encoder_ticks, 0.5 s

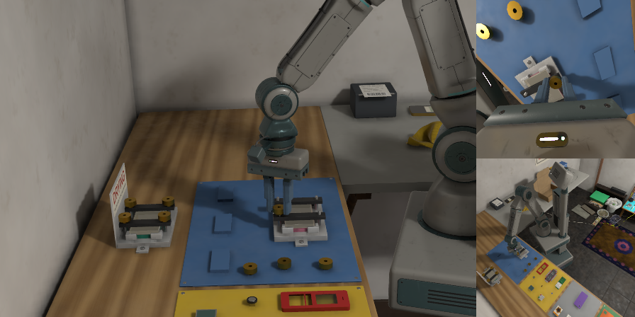R joints 3 13 26 129 -9 40 -55, 400 132 861, 0 0 -100, 100 -9 0, 24. Torso joints 415. Camera 39 1336 1484, 32 -87 -38, -94 -33 -5
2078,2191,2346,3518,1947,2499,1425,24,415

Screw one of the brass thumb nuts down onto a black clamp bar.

1961,2182,2216,3518,1997,2494,2136,15,415
